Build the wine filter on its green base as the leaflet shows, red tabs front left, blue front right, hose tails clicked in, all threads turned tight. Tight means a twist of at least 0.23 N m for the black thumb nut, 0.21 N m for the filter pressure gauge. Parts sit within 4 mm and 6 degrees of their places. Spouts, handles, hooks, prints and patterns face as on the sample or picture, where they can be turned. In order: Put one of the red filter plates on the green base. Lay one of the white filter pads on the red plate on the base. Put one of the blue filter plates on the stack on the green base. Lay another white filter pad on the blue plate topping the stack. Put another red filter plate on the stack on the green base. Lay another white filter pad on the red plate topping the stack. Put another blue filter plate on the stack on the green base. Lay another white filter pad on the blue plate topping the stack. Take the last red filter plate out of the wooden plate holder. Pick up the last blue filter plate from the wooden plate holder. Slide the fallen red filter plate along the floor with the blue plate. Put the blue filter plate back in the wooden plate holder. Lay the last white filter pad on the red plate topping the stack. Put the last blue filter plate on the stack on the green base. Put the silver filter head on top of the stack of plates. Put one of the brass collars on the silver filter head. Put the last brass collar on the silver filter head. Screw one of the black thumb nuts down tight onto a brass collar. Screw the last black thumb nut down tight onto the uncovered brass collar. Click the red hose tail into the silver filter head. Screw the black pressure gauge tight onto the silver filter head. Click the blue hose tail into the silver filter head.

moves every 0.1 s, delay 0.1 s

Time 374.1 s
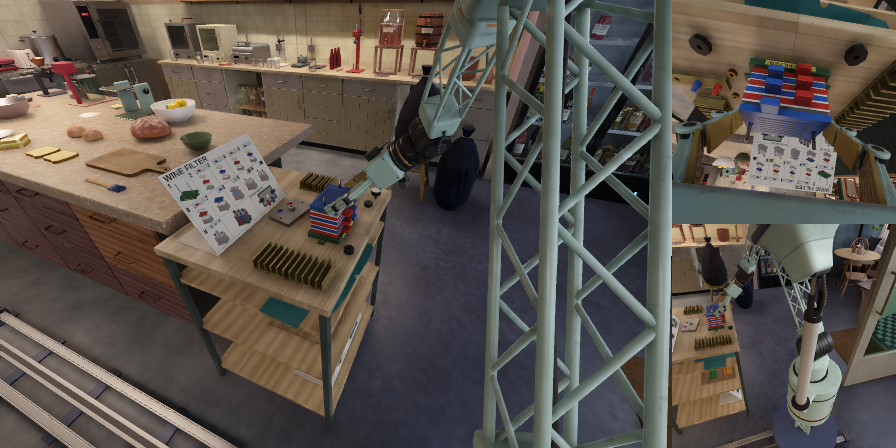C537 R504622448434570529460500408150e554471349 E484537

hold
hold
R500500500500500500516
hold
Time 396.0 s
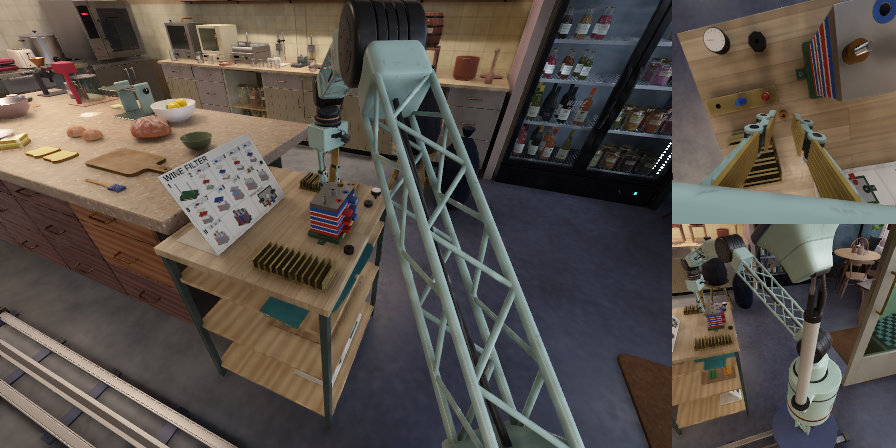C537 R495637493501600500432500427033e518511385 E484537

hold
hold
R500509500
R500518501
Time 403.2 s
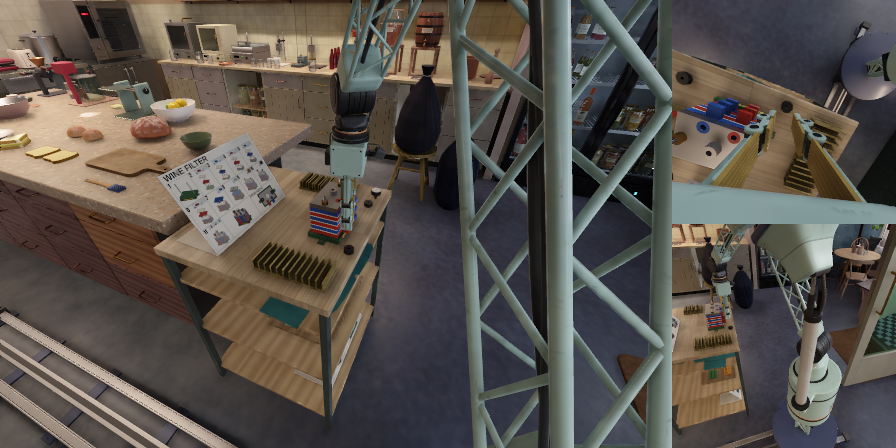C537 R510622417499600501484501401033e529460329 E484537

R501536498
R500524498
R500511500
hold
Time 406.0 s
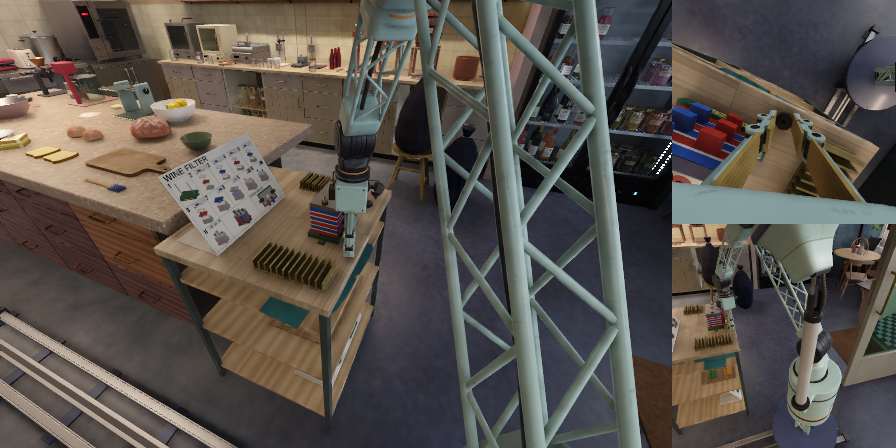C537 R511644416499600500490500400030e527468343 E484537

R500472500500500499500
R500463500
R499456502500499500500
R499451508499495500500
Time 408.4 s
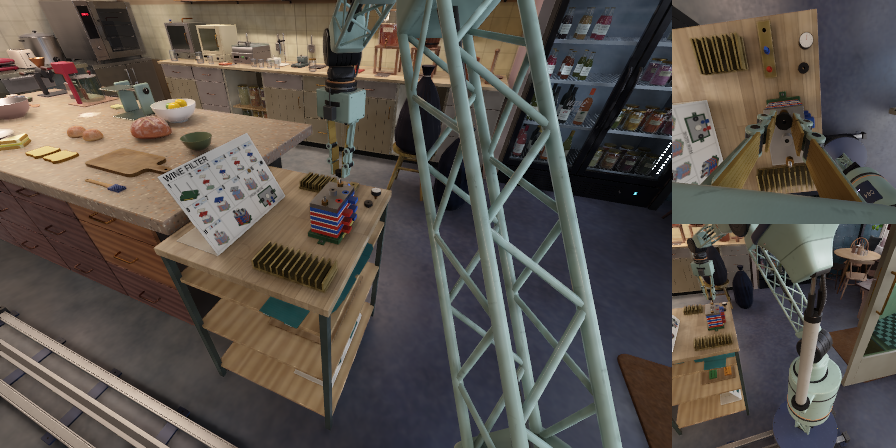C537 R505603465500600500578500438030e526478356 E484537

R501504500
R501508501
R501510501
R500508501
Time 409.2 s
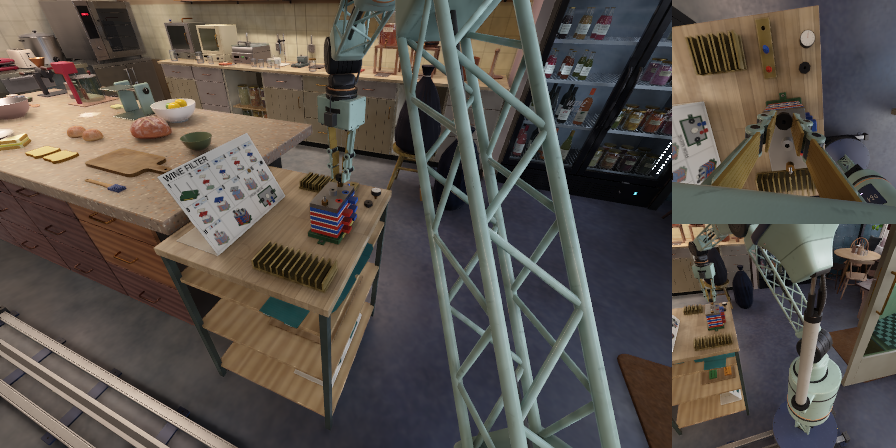C537 R505608465500600500578500438030e526479357 E484537

hold
hold
R500501499500509501500
R500501499500520501500
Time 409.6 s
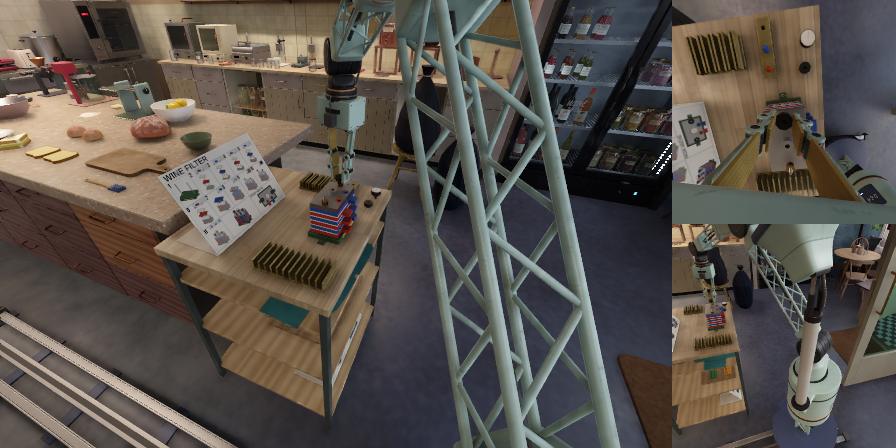C537 R505608465500600500578500438030e526479358 E484537

R500501499500530501500
R500501499500537501500
R500501500500540501500
R500501500500541501500
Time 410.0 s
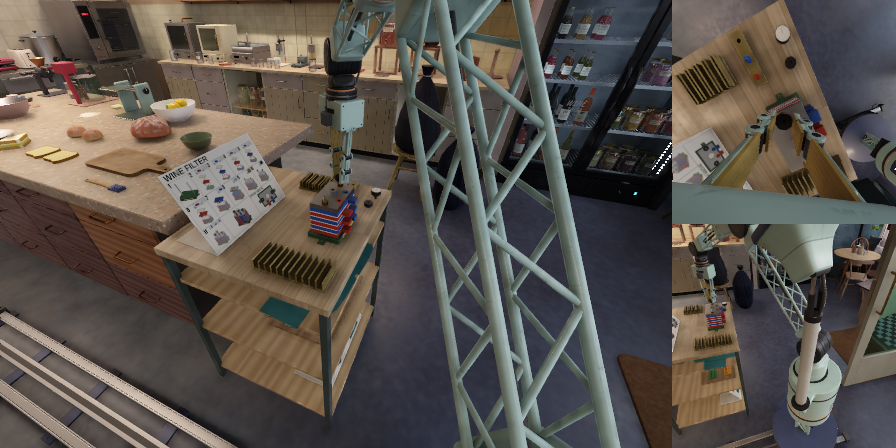C537 R505608465500600500547500412030e526479357 E484537

R500501500500541501500
R500501500500540501500
R500501500500540501500
R500501500500540501500
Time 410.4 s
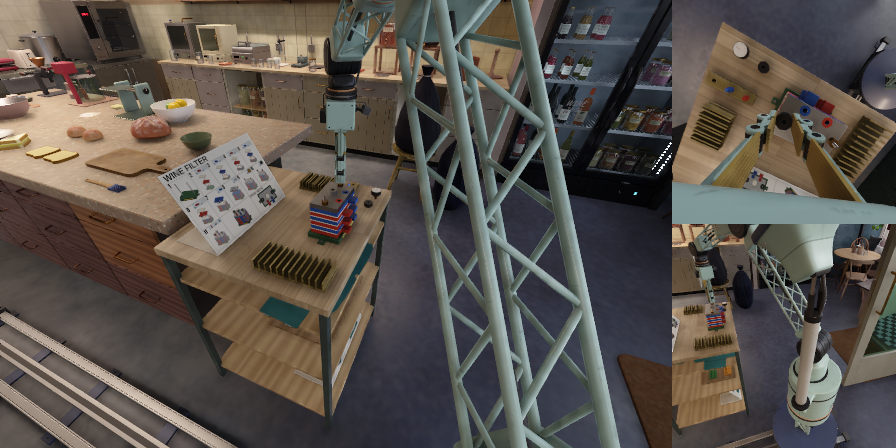C537 R505608465500600500487500401030e526479358 E484537

R500501500500540501500
R500501500500540501500
R500501500500541501500
R500501500500541501500
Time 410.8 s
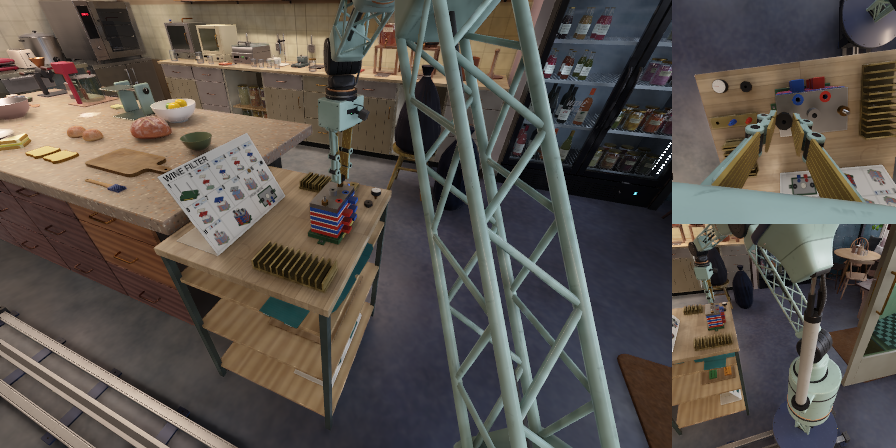C537 R505608465500600500432500426030e526479358 E484537

R500501500500540501500
R500501500500540501500
R500501500500540501500
R500501500500541501500
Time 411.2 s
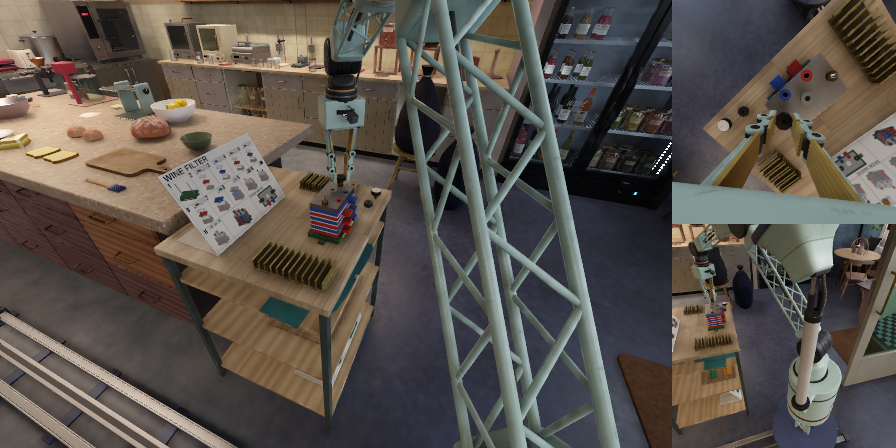C537 R505608465500600500402500479030e526479358 E484537

R500501500500540501500
R500501500500540501500
R501501500500540501500
R501501500500540501500
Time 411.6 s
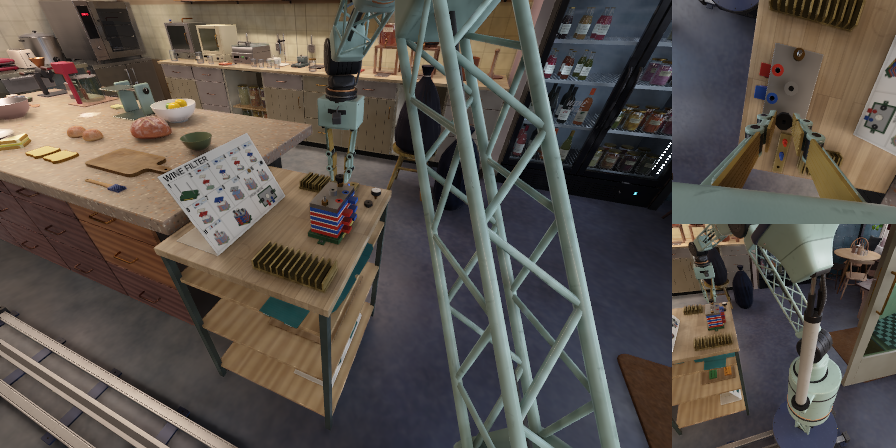C537 R505608465500600500408500539030e526479358 E484537

R501501500500541501500
R500501500500541501500
R500501500500540501500
R501501500500540501500
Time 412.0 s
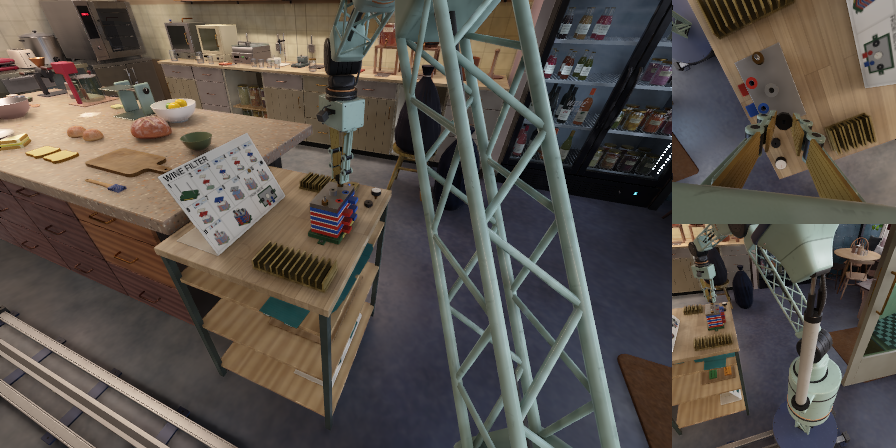C537 R505608465500600500448500585030e526479358 E484537

R501501500500540501500
R501501500500540501500
R501501500500541501500
R501501500500541501500
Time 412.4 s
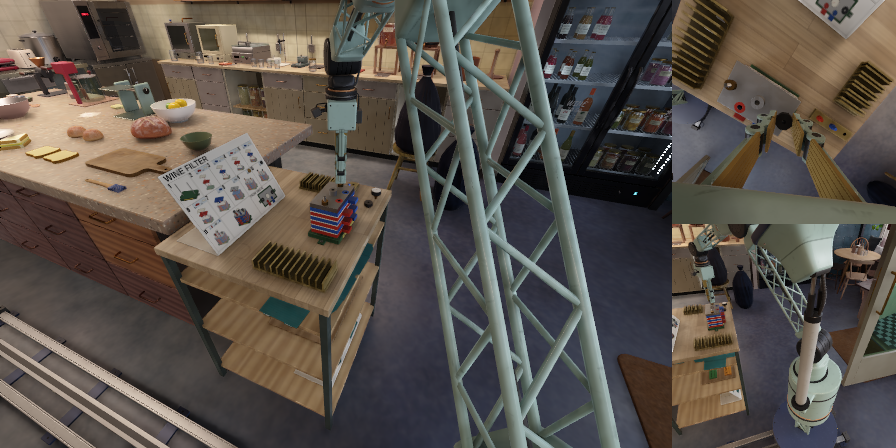C537 R505609465500600500506500600030e526479358 E484537

R501501500500540501500
R501501500500540501500
R501501499500540501500
R501501499500539501512
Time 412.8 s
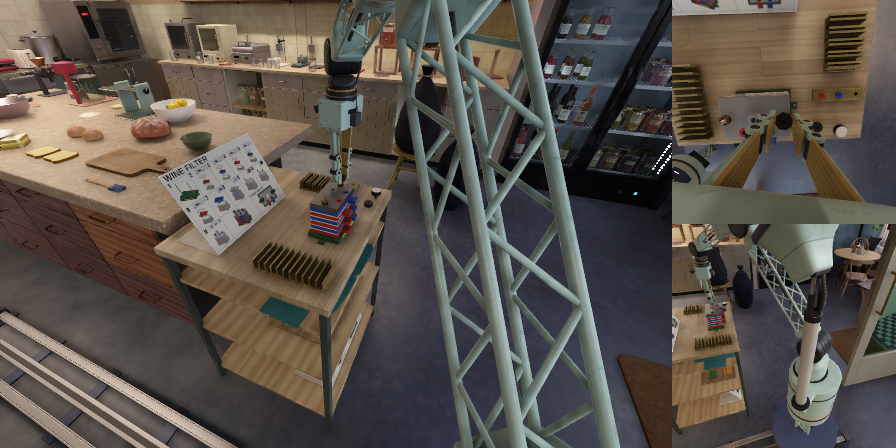C537 R505609465500600500562500578030e526479358 E484537

R501501499500532500500
R501501500500523500500
R499500500500504501500
R500499500500485501500
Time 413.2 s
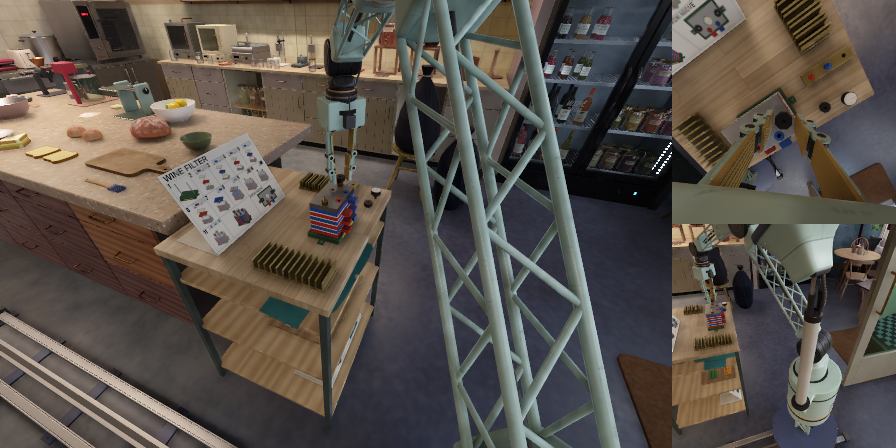C537 R505609465500600500592500540042e526479358 E484537

R500499500500471500500
R500500500500462500500
R500501500500459500500
R500500500501459500500
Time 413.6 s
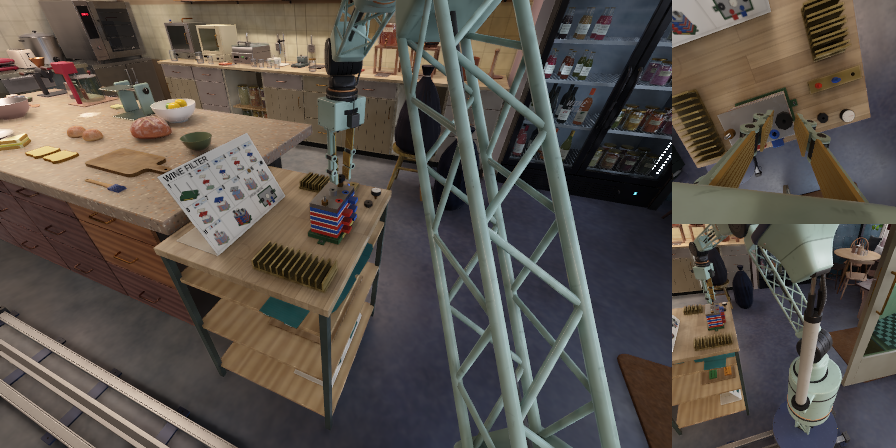C537 R505609465499600500570501571043e526479358 E484537

R500500500501459500500
R500500500500459500500
R500500501500460500500
R500500500500459500500
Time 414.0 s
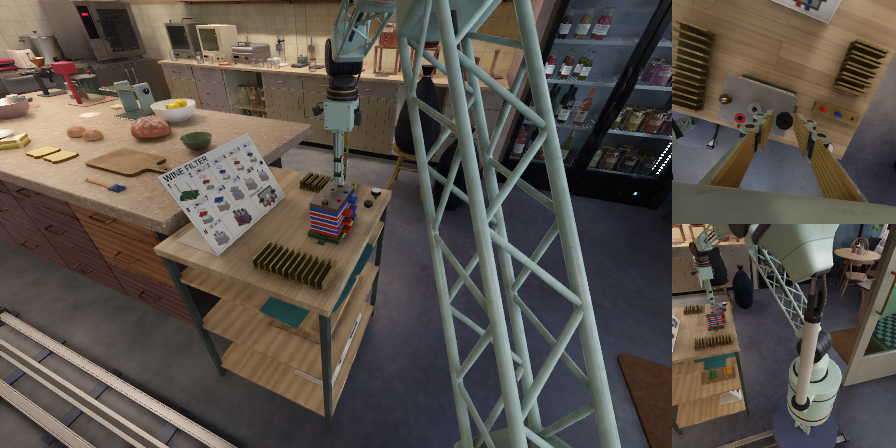C537 R505609465499600500516500599043e526479358 E484537

R500500500500459500500
R500500500501459500500
R500500500501460500500
R500499500500460500500
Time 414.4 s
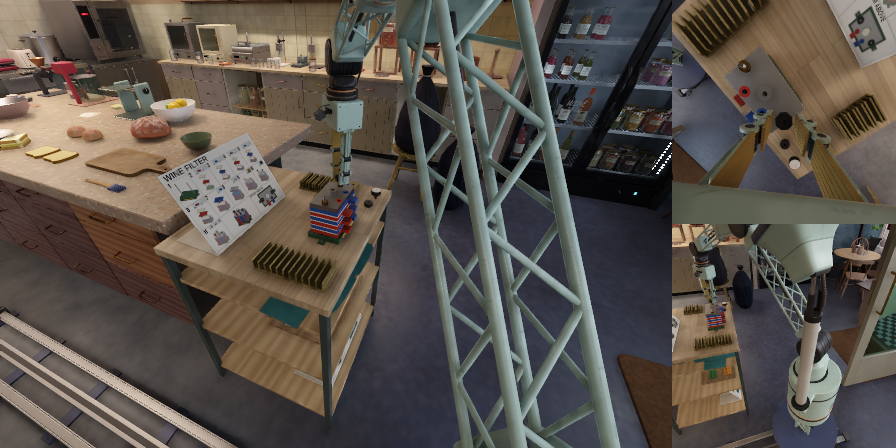C537 R505609465499600500455499589043e526479357 E484537

R500500501500459499500
R500500500500459499500
R500500499500459500500
R500501500500459500500
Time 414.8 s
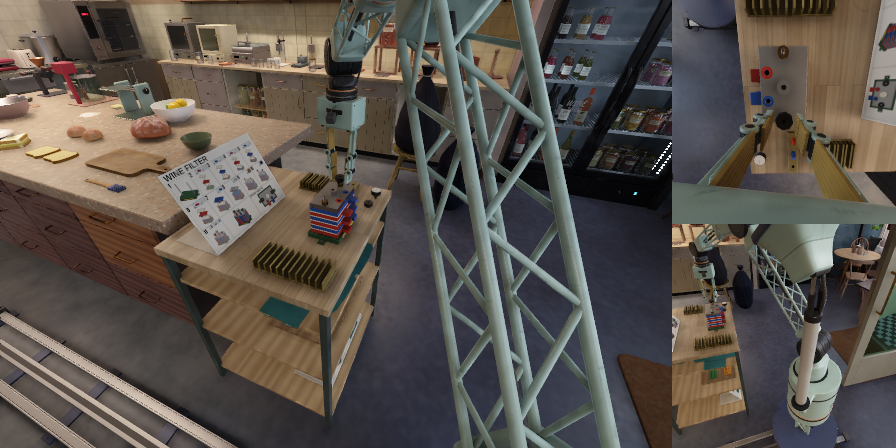C537 R505608465500600500412500547043e526479358 E484537

R500500500501459500500
R500500500501460500500
R500500500500460500500
R500500500500459500500
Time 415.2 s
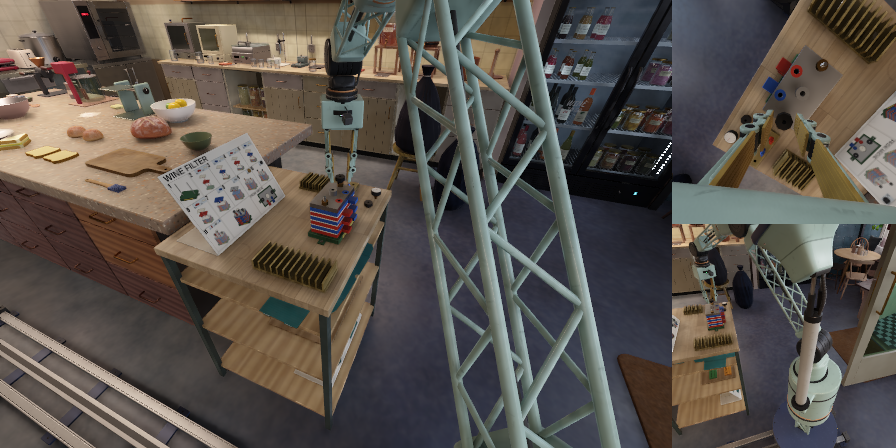C537 R505609465499600501401500486043e526479357 E484537

R500500500500459500500
R500500500500460500500
R500500500500459500500
R500500500501459500500
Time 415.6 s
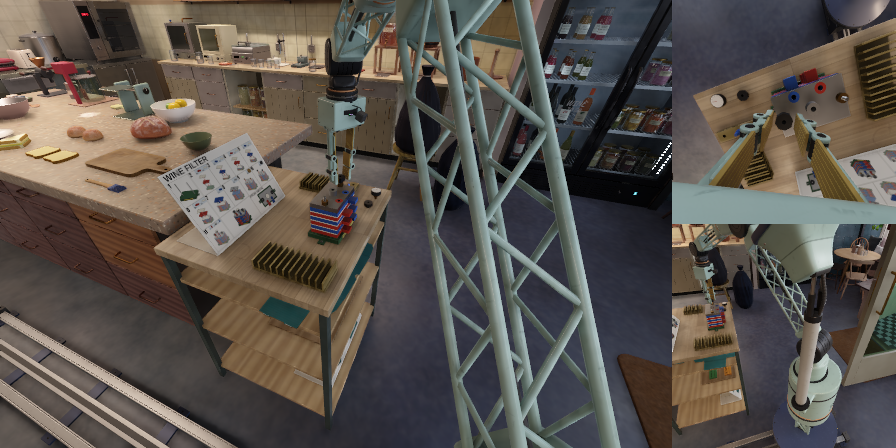C537 R505609465499600500427499431043e526479358 E484537

R500500500501460500500
R500500500500459500500
R500500500500459499500
R500500500500460500500
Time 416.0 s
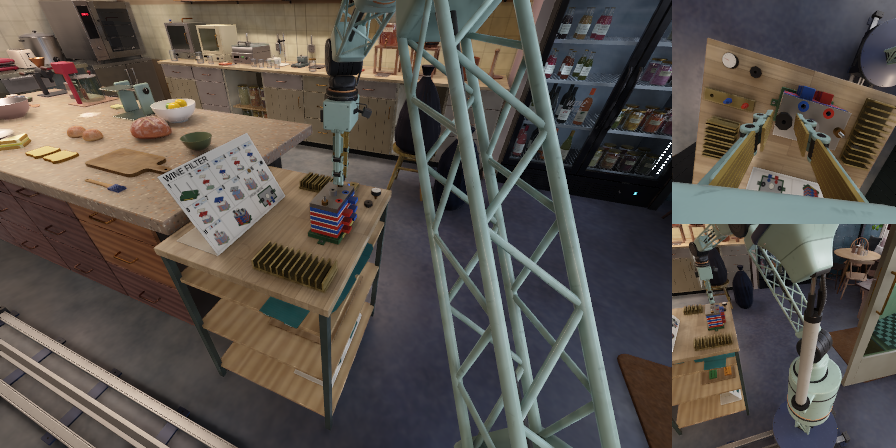C537 R505609465499600500481500402043e526479358 E484537

R500500500500460500500
R501500500501459500500
R500500499501459500500
R500500500500460500500
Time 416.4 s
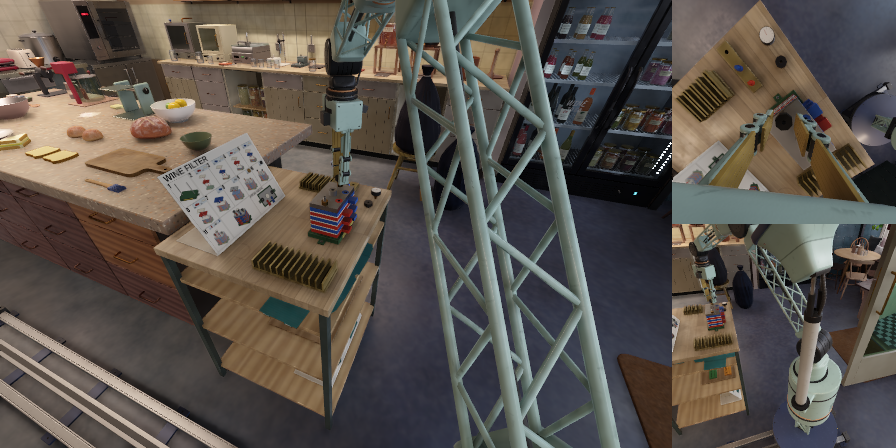C537 R505609465499600500542500409043e526479358 E484537

R500500501500459500500
R500500500500459500500
R500500499501459500500
R500501500501461500482
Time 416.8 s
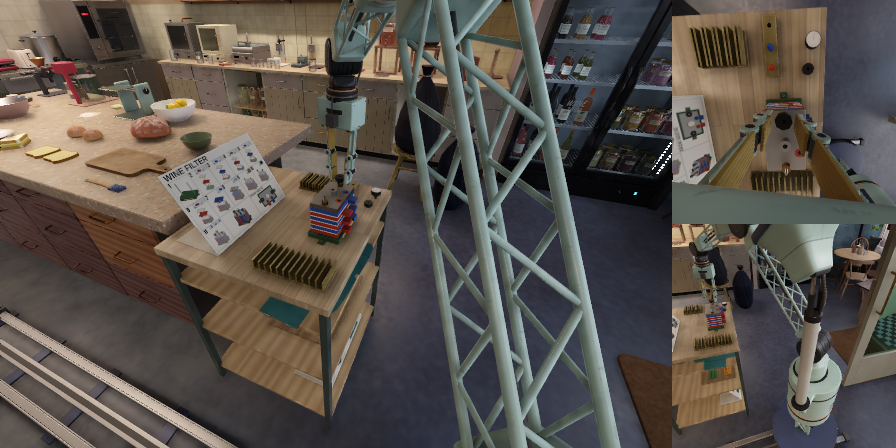C537 R505609465499600500587501450043e526479358 E484537

R500499500500467500500
R500499501500476500500
R500500500500487500500
hold
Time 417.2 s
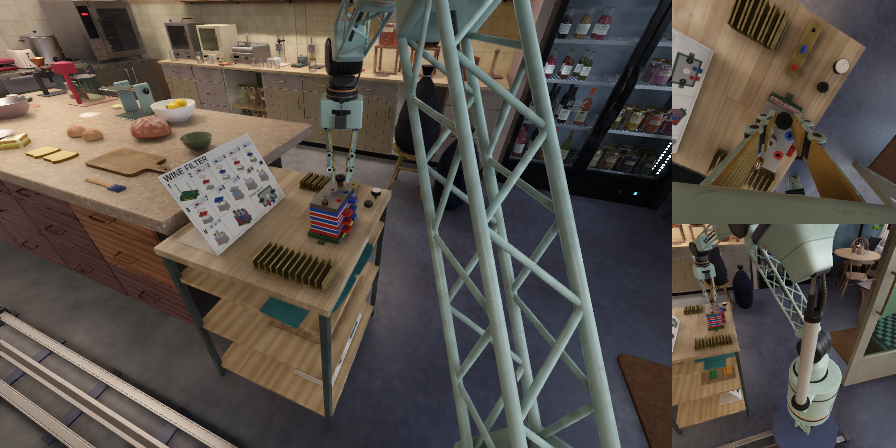C537 R505609465499600500600501498032e526479357 E484537

hold
hold
R500501500500500500504
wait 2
R500501500500510500500
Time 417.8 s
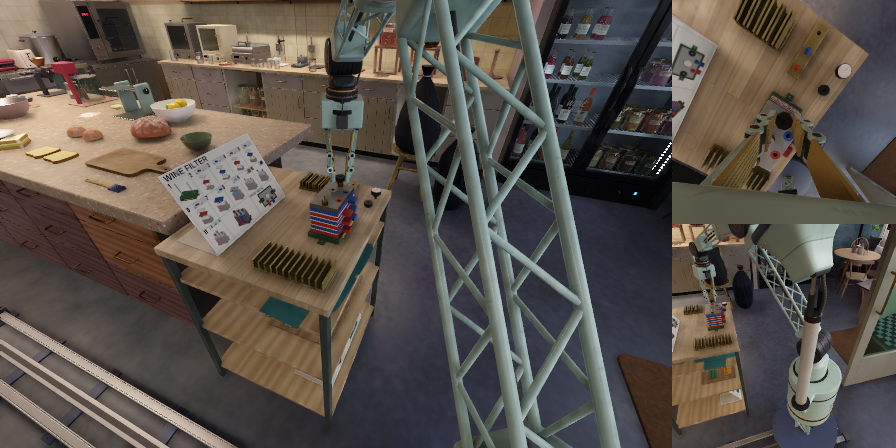C537 R505609465499600500600501502031e526479358 E484537

R500501500500520500500
R500501500500530500500
R500501500500537500500
R500501500499541500500
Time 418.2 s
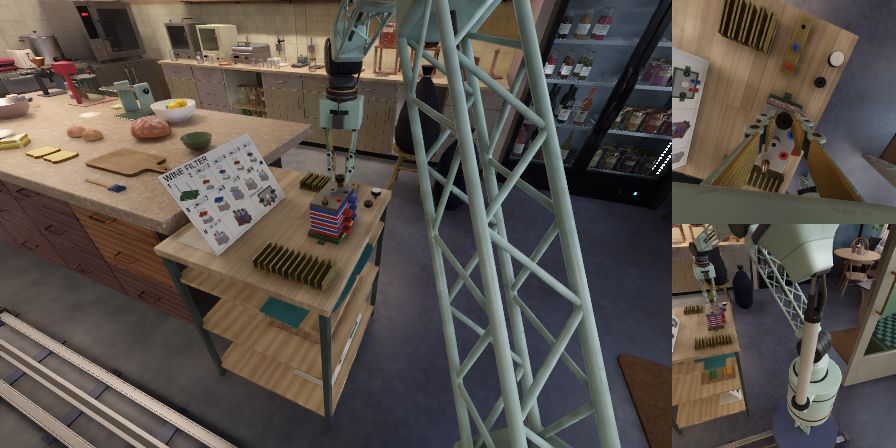C537 R505609465499600500597501475031e526479357 E484537

R501501500499542500500
R501501500500541500500
R500501500500541500500
R500501500499541500500
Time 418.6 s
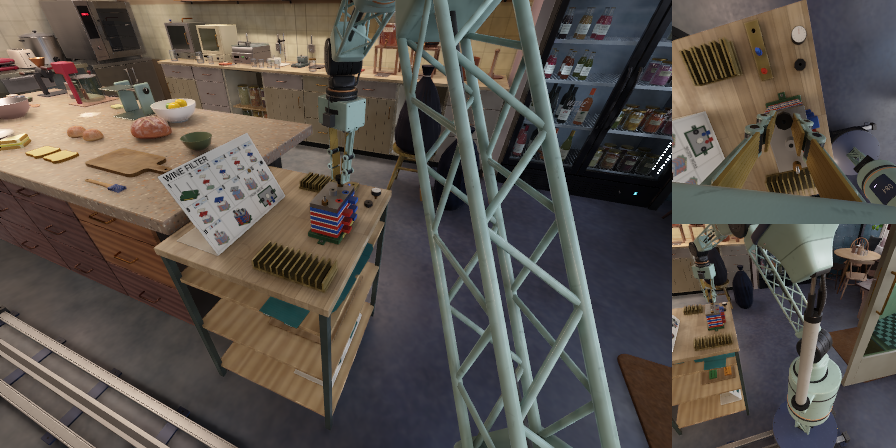C537 R505609465499600500564501423031e526479358 E484537

R500501500500541500500
R501501500500541500500
R501501500499541500500
R501501500500541500500
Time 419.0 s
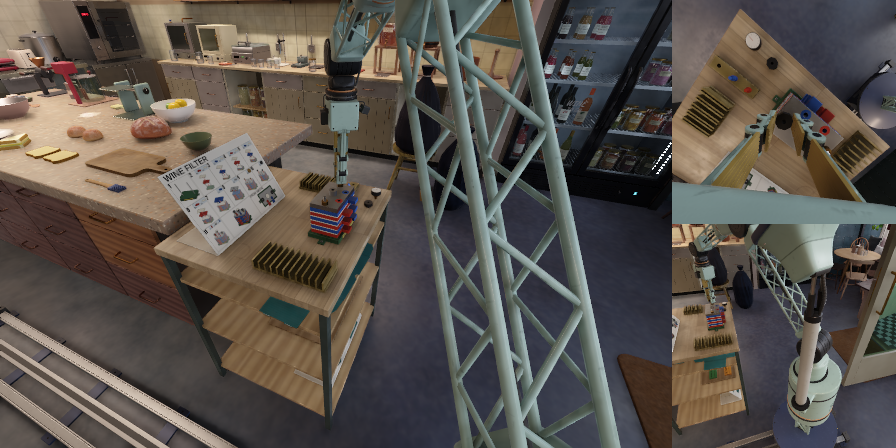C537 R505609465500600500507501400031e526479358 E484537

R501501500500541500500
R501501500499541501500
R501501500499540501500
R501501500499540500500
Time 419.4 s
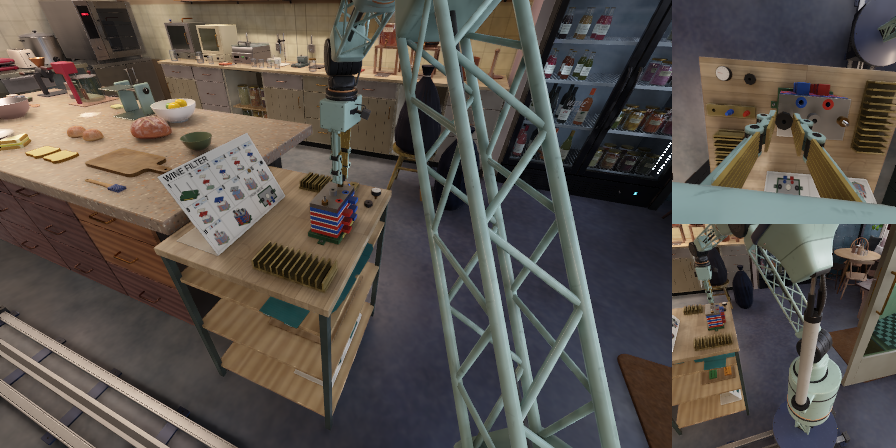C537 R505609465499600501447500415031e526479357 E484537

R500501500499541500500
R500501500499541500500
R501501500499541500500
R501501500499541501500
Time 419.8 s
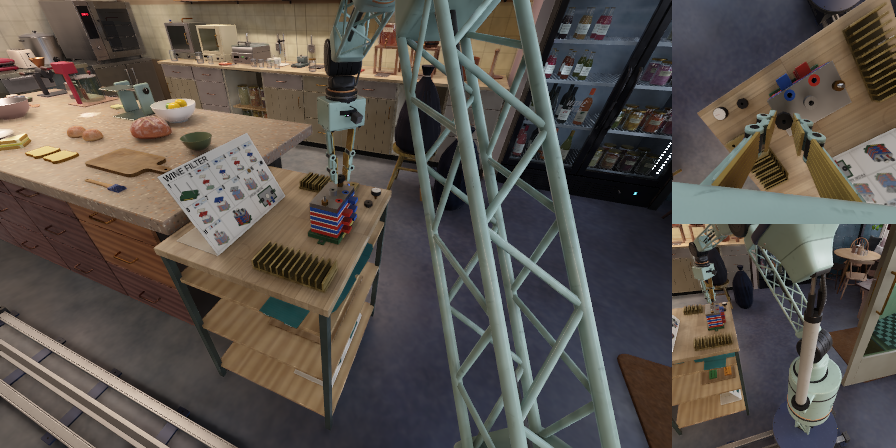C537 R505609465500600501408500461031e526479357 E484537

R501501500499541501500
R500501500499541501500
R500501499499541501500
R500501499500541501500
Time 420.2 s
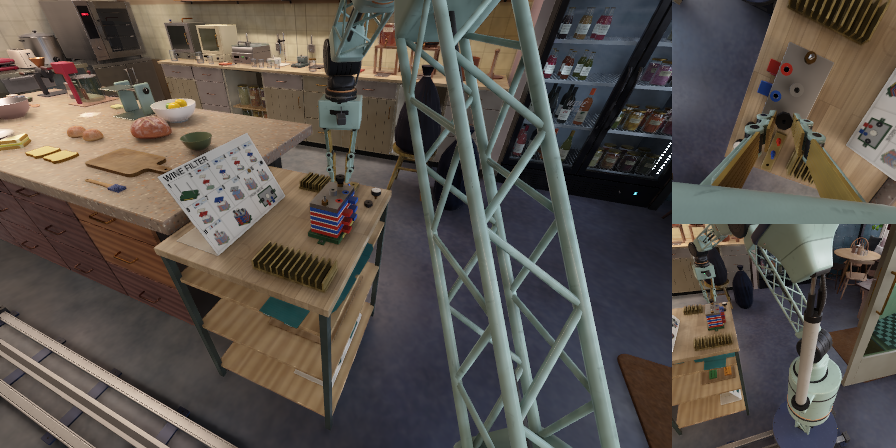C537 R505609465500600501403500522031e526479358 E484537

R501501500500541501500
R501501500500541501500
R501501500500541501500
R500501500500541501500
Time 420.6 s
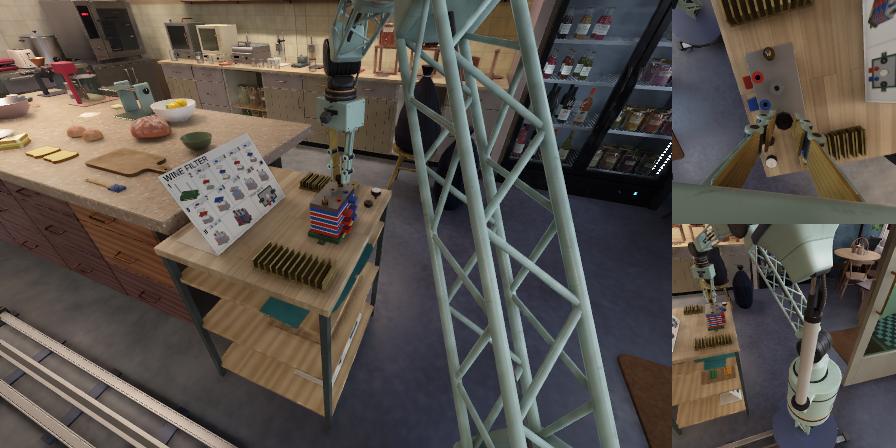C537 R505609465501600500434500575031e526479358 E484537

R500501500500541501500
R500501500500541501500
R500501500500541501500
R500501500500541501500
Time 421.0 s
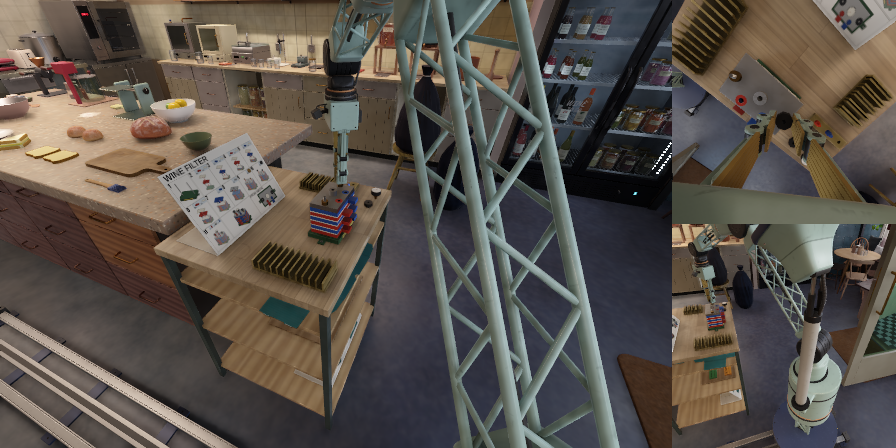C537 R505609465500600500490500600031e526480358 E484537

R500501500500540501500
R500501500500540501500
R500501500500541500500
R500501500500541500500
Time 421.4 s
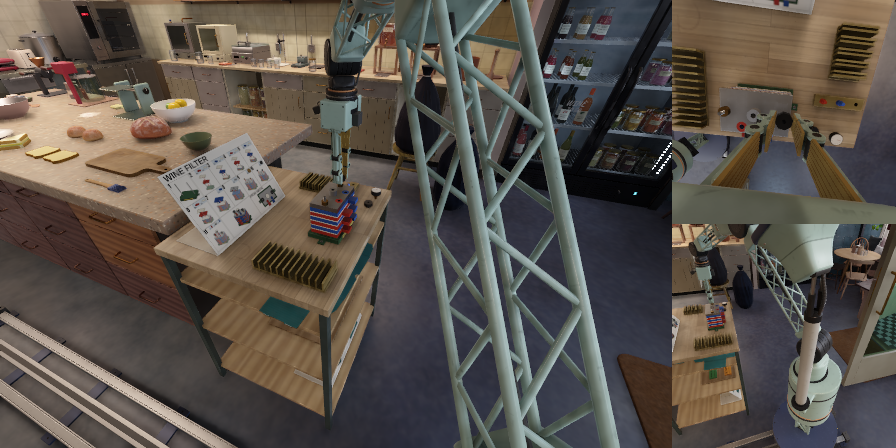C537 R505609465499600500550500587031e526480358 E484537

R500501500500540500511
R500501500500533500500
R500500500500523500500
R500499500500504500500
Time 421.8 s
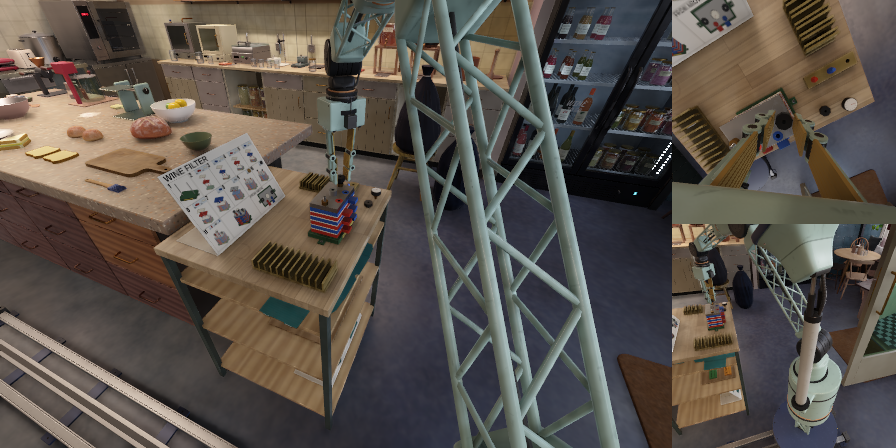C537 R505609465500600500589500546043e526479358 E484537

R500500500500485500500
R500501500500470500500
R500500500501462500500
R500499500501459500500
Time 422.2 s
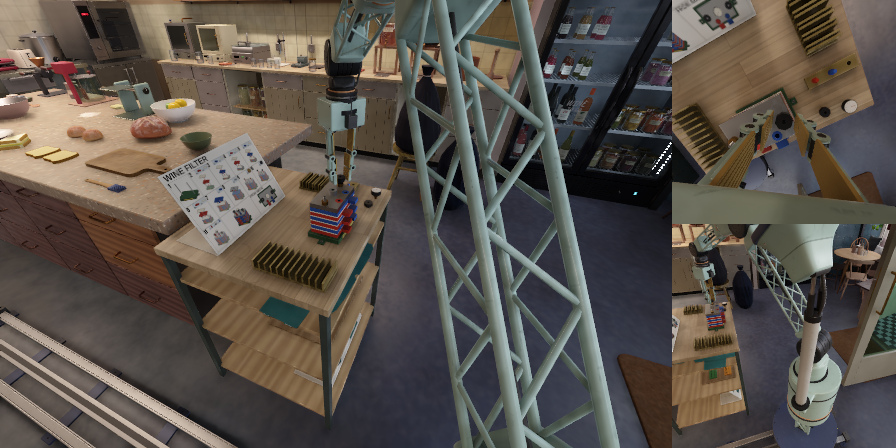C537 R505609465500600500581500559043e526480358 E484537

R500499500500459500500
R500500500500459500500
R500501500500460500500
R500500500500460500500
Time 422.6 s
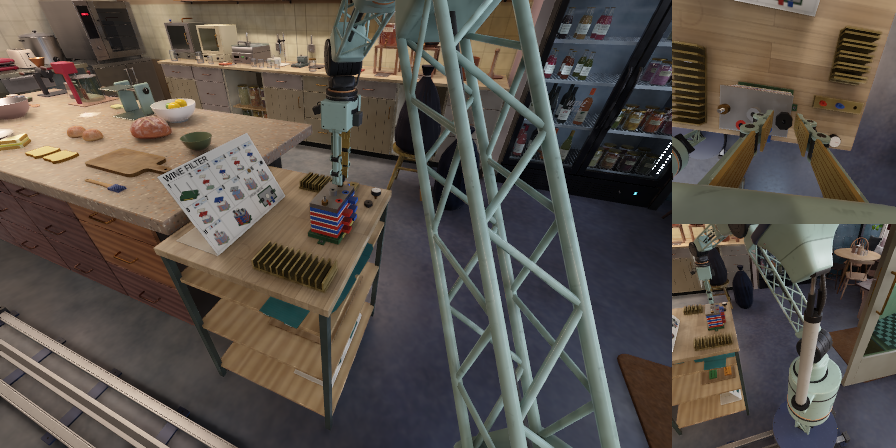C537 R505609465499600500531500595043e526479358 E484537

R500500500500459500500
R500500500500459500500
R500500500501459500500
R500500500500459500500
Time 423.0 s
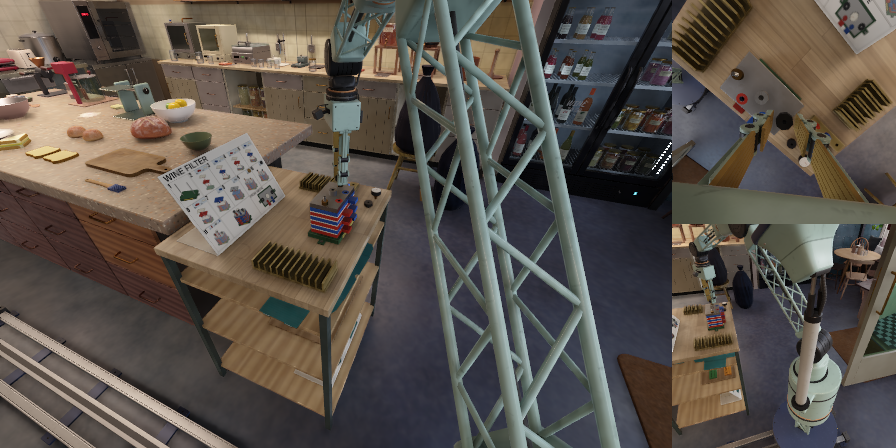C537 R505609465499600500471500596043e526479358 E484537

R500499500500459500500
R500501501500459500500
R500501500501460500500
R500500500501459500500
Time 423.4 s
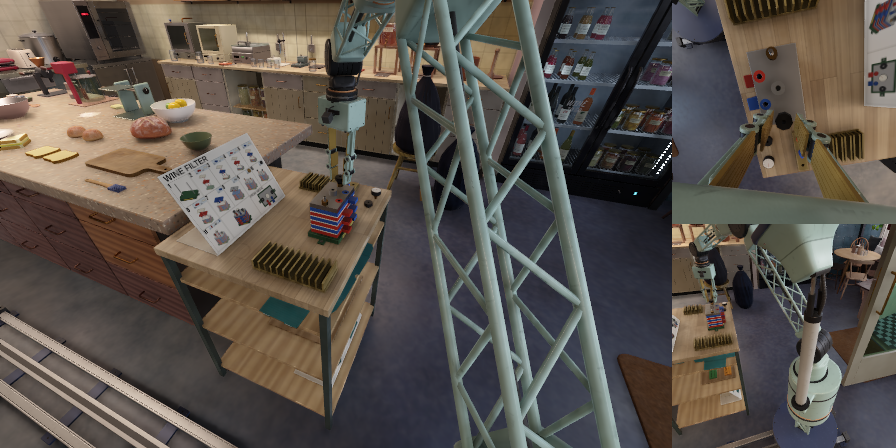C537 R505609465499600500420499560043e526479358 E484537

R500499499500459500500
R500500500500459499500
R500500500500460500500
R500500500500460500500
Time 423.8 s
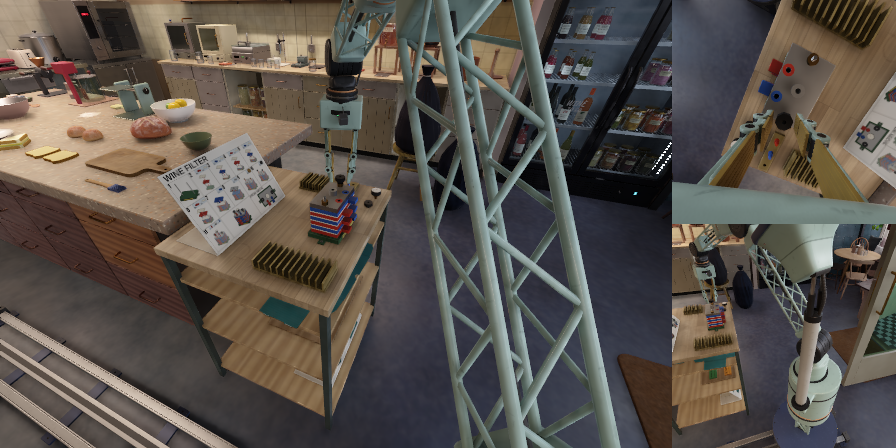C537 R505609465499600500400499502043e526479358 E484537

R501500500501459500500
R500500500501459500500
R500500500500459500500
R500500500500459500500
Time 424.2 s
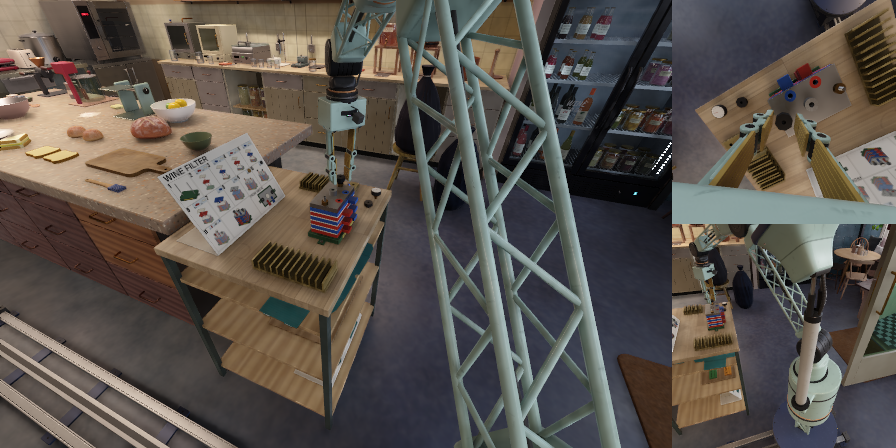C537 R505609465499600501417500444043e526479358 E484537

R500500500500459500500
R500500500501460500500
R500501501501460500500
R500500500500459499500
